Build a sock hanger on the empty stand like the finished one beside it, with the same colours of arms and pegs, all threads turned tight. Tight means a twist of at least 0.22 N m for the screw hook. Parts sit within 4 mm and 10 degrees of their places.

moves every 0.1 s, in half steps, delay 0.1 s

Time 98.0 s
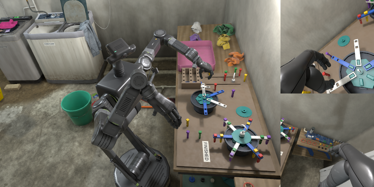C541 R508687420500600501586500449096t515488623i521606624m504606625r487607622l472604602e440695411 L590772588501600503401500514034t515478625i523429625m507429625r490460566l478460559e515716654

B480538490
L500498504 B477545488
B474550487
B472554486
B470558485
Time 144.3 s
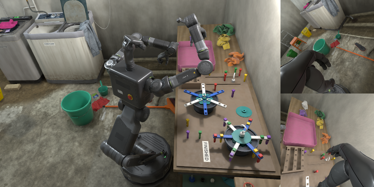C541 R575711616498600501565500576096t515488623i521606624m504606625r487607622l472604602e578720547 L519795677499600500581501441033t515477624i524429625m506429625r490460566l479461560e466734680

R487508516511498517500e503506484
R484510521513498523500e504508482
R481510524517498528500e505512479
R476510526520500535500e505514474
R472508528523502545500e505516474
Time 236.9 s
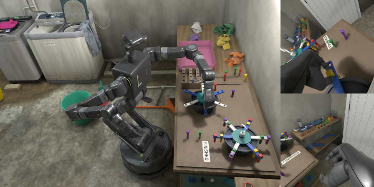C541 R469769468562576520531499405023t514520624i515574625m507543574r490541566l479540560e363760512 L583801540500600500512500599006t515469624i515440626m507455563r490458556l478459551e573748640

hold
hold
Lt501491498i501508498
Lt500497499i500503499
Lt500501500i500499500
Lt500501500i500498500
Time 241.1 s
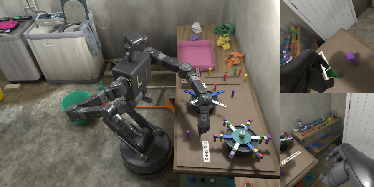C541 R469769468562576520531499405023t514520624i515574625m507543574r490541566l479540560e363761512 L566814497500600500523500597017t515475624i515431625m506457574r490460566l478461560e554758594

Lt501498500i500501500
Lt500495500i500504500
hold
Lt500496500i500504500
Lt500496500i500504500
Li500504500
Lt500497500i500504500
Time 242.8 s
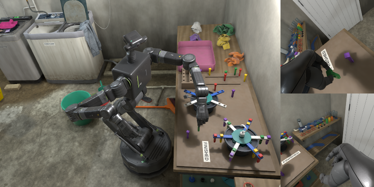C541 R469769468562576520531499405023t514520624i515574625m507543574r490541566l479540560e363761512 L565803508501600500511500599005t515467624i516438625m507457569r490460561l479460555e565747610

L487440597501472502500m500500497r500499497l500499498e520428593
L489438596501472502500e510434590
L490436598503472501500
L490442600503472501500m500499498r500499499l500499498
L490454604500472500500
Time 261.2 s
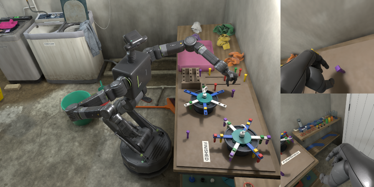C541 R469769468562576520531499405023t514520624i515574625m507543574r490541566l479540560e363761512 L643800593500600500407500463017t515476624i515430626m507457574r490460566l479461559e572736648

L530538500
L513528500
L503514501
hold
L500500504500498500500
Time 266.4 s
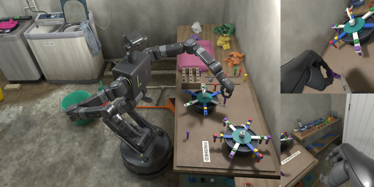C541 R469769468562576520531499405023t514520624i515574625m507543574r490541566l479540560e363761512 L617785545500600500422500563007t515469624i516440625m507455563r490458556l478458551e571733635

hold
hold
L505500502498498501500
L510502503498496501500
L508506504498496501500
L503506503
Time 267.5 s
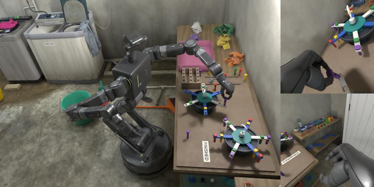C541 R469769468562576520531499405023t514520624i515574625m507543574r490541566l479540560e363761512 L618788545500600499421501562007t515469624i516440625m507455563r490458556l478458551e571735635

L501536502e501508497
L501550502
L501554502
L501552502
L501542502
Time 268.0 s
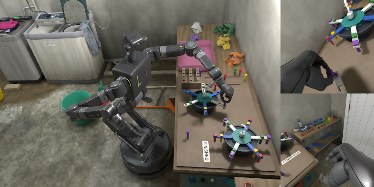C541 R469769468562576520531499405023t514520624i515574625m507543574r490541566l479540560e363761512 L618798545500600499421501562007t515469624i516440625m507455563r490458556l478458551e572740634

L503526501
L501514502
L501504502
hold
hold
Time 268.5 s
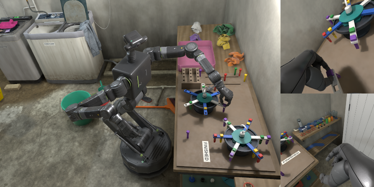C541 R469769468562576520531499405023t514520624i515574625m507543574r490541566l479540560e363761512 L618804545500600499421501562006t515469624i516440625m507455563r490458556l478458551e572742634

Lt501495499i501505499
Lt500501500i500501500
Li500499500
Lt500502500i500499500
Lt500502500i500498500
Lt500503500i500497500
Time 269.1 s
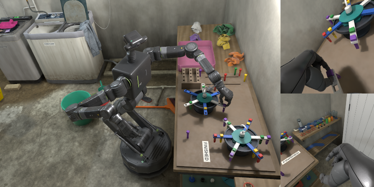C541 R469769468562576520531499405023t514520624i515574625m507543574r490541566l479540560e363761512 L618804545500600499421501562009t515470624i516438625m507455563r490458556l478458551e572742634

Lt500506500i500494500m500502503r500500503l500501503
Lt500507500m500503505r500501503
Lm500502507r500502507l501502506
Lt500504501i499498500m499500506r500501505l500501504
L501498502t500501501m499499505l500500503
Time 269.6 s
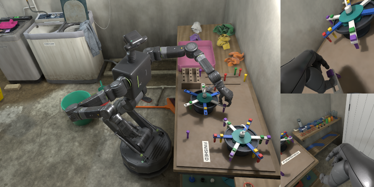C541 R469769468562576520531499405023t514520624i515574625m507543574r490541566l479540560e363761512 L618804545500600499421501562017t515477624i516432626m507458568r490459560l478460554e572742634

L501496502m500500502r500500502l500500502
L501482504t500499500m500500502r500500502
L501454504t500498500m500499502r500500502
L508446527r500500502l500500501
L518460566t500498500e502476561
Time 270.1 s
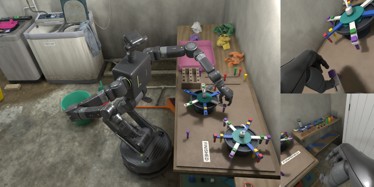C541 R469769468562576520531499405023t514520624i515574625m507543574r490541566l479540560e363761512 L618800545500600499421501562019t515478625i515430626m506458573r490460565l478460558e572740635

L530484602e503484587
L535498615
L535506617l501501501
L535510615
L533508611
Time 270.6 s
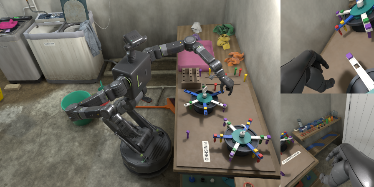C541 R469769469562576520531499405023t514520624i515574625m507543574r490541566l479540560e363761512 L625795568501600499421501562017t515476625i515430626m506457574r490460566l478461559e572738654

L531508612e483508581
L535510615e479504576
L534512613501500502500e477510570
L535514615
L534516613
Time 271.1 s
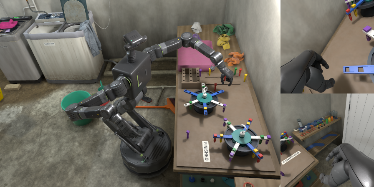C541 R469769468562576520531499405023t514520624i515574625m507543574r490541566l479540560e363761512 L633798596500600499421501562017t515476625i515430626m506457574r490460566l479461560e568740674

L533514611
L534516613
L534518613502498499500e476510543
L534518613
L532516603
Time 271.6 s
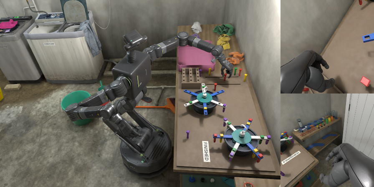C541 R469769469562576520531499405023t514520624i515574625m507543574r490541566l479540560e363761512 L642802627500600500421500561017t515476625i515430626m506457574r490460566l479461560e561746689

L527516588
L519516563
L511518534
L506516515
hold
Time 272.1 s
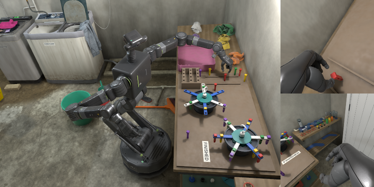C541 R469769469562576520531499405023t514520624i515574625m507543574r490541566l479540560e363761512 L646806644500600500421500561017t515476625i515430626m506457574r490460566l479461560e559749692

hold
hold
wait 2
L500500496
hold
hold
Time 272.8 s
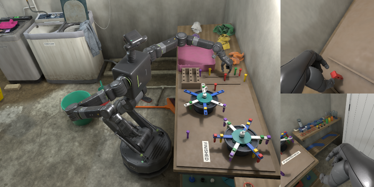C541 R469769469562576520531499405023t514520624i515574625m507543574r490541566l479540560e363761512 L647807644500600500421500561017t515476625i515430626m506457574r490460566l479461560e559749692

hold
L502516499501498502500
L502532499
L502534499500498500500
L501524497
L501514497
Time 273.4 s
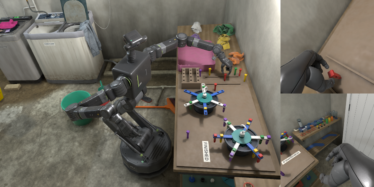C541 R469769469562576520531499405023t514520624i515574625m507543574r490541566l479540560e363761512 L647812644500600500420500560017t515476625i515430626m506457574r490460566l479461560e560751691

hold
hold
L499500498
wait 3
Lt500494500i500506500
hold
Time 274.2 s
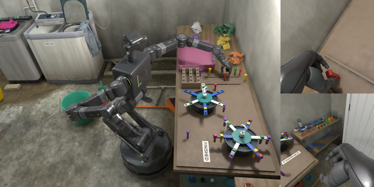C541 R469769469562576520531499405023t514520624i515574625m507543574r490541566l479540560e363761512 L647814644500600500420500560017t515476625i515430626m506457574r490460566l479461560e560751691

Lt500494500i501506500
Lt500495500i501506500
L502500499t500495500i501506500
Lt500499500i500502500
Lt500495498i500505498r500500499l500500499
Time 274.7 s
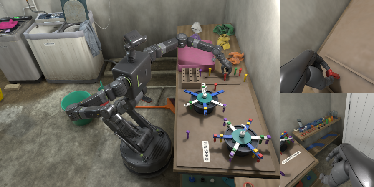C541 R469769469562576520531499405023t514520624i515574625m507543574r490541566l479540560e363761512 L647814644500600500420500560007t515469625i516438626m506457574r490460566l479461560e560751691

Lt501490497i501509497m500500497r500500497l500500498
Lt501487496i502512496l501500497
Lm500500497r500500497
L499484498i502512496m500500497r500500497l501499497
L497456497m500500497r500500497
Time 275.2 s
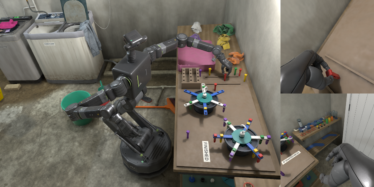C541 R469769469562576520531499405023t514520624i515574625m507543574r490541566l479540560e363761512 L647814644500600500420500560005t515468624i516439626m506456571r490460563l479461557e559751691

L480436486500510500500m500500497r500500497l500500498
L451432471500526500500m500500497r500500497l500500498e482476526
L424440458501538502500e476478533
L413444451501542502500m500500497r500499497l500499498
L412452452501544502500
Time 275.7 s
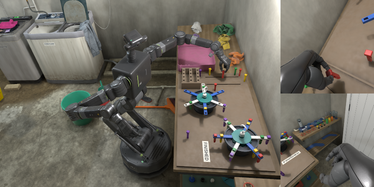C541 R469769469562576520531499405023t514520624i515574625m507543574r490541566l479540560e363760512 L638801639500600500430500571005t515468624i516439625m506456567r491460559l479460553e556747696

L411450450498546501500m500500497l500499498
L413450449498546501500m500499498r499499499
L412450448501546502500
L412452448501546502500
L410454448499546503500r500498499l500499500
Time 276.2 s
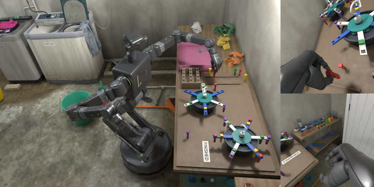C541 R469769469562576520531499405023t514520624i515574625m507543574r490541566l479540560e363761512 L616789627501600500462500592006t515468624i516439625m507455563r490459557l479459551e552746701

L408466447499546503500e500490496
L407482445501548502500e504490492
L404494444500550500500e508492488
L404500444498550501500e511496485
L404500444499550503500
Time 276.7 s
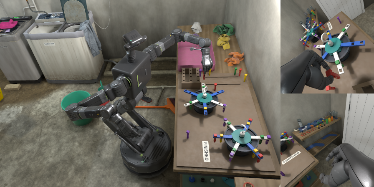C541 R468769469562576520531499405023t514520624i515574625m507543574r490541566l479540560e363760512 L592782614501600500502500600006t515468624i516439625m507455563r490457556l478458551e552744701

L404500444501548502500
L402500445501550502500
L402500445498550501500
L413504449499544503500e529492457
L426508457499538503500e528492460
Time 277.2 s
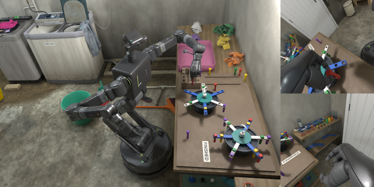C541 R468769469562576520531499405023t514520624i515574625m507543574r490541566l479540560e363761512 L567782600501600500544500590006t515468624i516439625m507455563r490457556l478458551e558742693

L450516470501526502500e521494471
L475520484500514500500
L494516496
L500510500
hold
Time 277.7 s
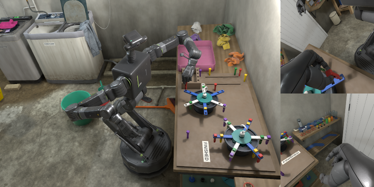C541 R468769468562576520531499405023t514520624i515574625m507543574r490541566l479540560e363761512 L556785594500600500561500579006t515468624i516439625m507455563r490457556l478458551e562742687

L503500501498500501500
hold
hold
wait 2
L504500500
hold
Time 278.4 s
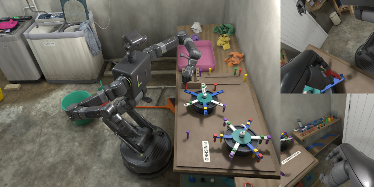C541 R468769468562576520531499405023t514520624i515574625m507543574r490541566l479540560e363761512 L556786594500600499561501579006t515468624i516439625m507455563r490457556l478458551e562742687

hold
hold
L504502500500504500500
L504504500500508500500
L504506500
L502508499
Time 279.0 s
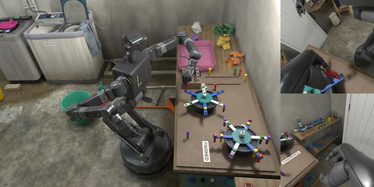C541 R468769469562576520531499405023t514520624i515574625m507543574r490541566l479540560e363761512 L556786594500600499563501577006t515468624i516439625m507455563r490457556l478458551e562742687

L502510499
L503514501
L503524501
L503534501
L502548499t502488496m500500499
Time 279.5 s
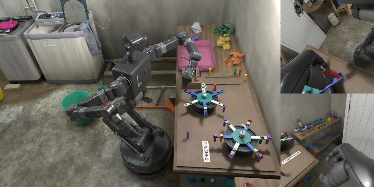C541 R468769468562576520531499405023t514520624i515574625m507543574r490541566l479540560e363761512 L556790594500600499563501577006t515468624i516439625m507455563r490457556l478458551e562744687

L502556499
L502554499
L503542501e501508497
L503528501
L503514501
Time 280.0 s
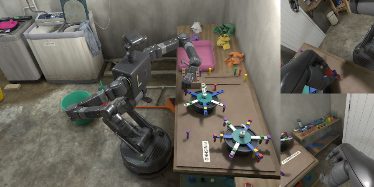C541 R468769468562576520531499405023t514520624i515574625m507543574r490541566l479540560e363761512 L556802594500600499563501577006t516468624i516439625m507455562r490457556l478458551e562748686

L503506501
hold
hold
Lt501491498i501509498
Lt500497499i500503499
Lt500501500i500499500
